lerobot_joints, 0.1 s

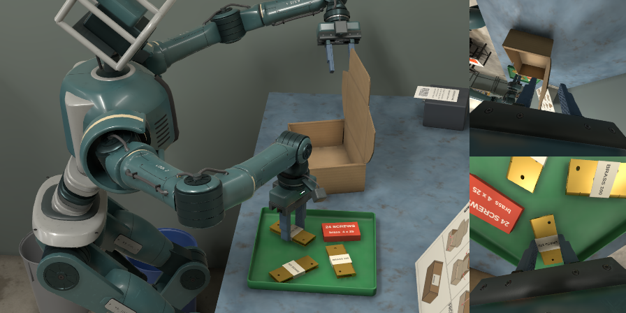R joints 110 62 -110 115 -83 85 -83, 406 -276 21, -1 -1 -100, -72 -70 1, 40. L joints 99 31 -79 43 -51 95 -70, 604 187 193, -2 -71 -70, 100 -1 -2, 44. Torso joints 236. Base. Camera 204 -1674 1040, 5 86 -51, 100 -8 -4
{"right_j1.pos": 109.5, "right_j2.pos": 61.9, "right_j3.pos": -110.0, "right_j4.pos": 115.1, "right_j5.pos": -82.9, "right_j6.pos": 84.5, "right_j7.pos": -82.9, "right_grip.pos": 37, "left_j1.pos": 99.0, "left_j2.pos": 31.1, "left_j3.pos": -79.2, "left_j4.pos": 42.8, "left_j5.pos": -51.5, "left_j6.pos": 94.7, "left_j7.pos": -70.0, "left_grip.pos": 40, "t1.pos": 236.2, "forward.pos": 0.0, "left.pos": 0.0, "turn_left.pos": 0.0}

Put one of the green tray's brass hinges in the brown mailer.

{"right_j1.pos": 111.9, "right_j2.pos": 60.4, "right_j3.pos": -107.5, "right_j4.pos": 112.8, "right_j5.pos": -79.6, "right_j6.pos": 88.3, "right_j7.pos": -85.6, "right_grip.pos": 28, "left_j1.pos": 99.0, "left_j2.pos": 31.1, "left_j3.pos": -79.2, "left_j4.pos": 42.7, "left_j5.pos": -51.5, "left_j6.pos": 94.7, "left_j7.pos": -70.0, "left_grip.pos": 40, "t1.pos": 236.4, "forward.pos": 0.0, "left.pos": 0.1, "turn_left.pos": 0.0}
